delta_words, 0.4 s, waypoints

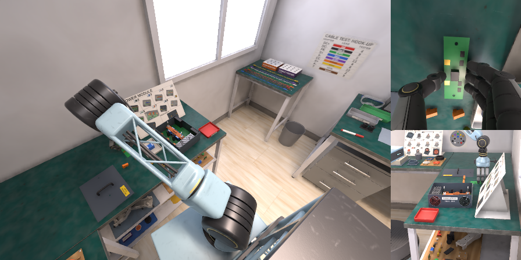R -491 833 645, 0 100 0, 69 0 72, 44, tips 0 -35 176, 30 32 178, 0 33 178, -30 33 178. Camera 862, 0 73 69, 100 0 0

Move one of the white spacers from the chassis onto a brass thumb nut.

R right 13 up 81 away 3 tipaway 2 tipright 2 open 1t500500500i500500500m500500500r500500500
